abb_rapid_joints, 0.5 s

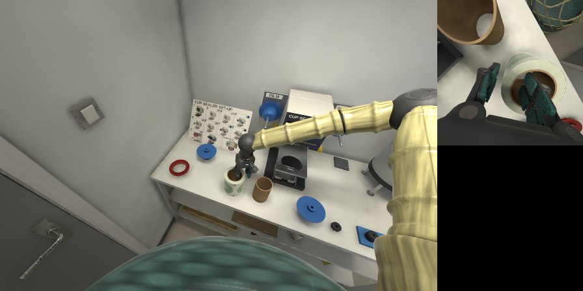R joints 101 33 54 114 86 59 -119, 628 -84 124, 0 0 -100, -31 95 0, 50. Torso joints 773. Base. Camera 131 5 843, 70 5 -72, 7 -100 0
MoveAbsJ [101.2,32.9,53.7,114.4,86.2,58.8,-118.6], vmax, fine, tool0;
g_MoveTo 50.2;
Set_torso [773.2];
Set_base [0.0,0.0,0.0];

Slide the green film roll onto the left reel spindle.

MoveAbsJ [99.8,32.9,53.8,113.9,85.0,58.5,-118.4], vmax, fine, tool0;
Set_torso [774.4];
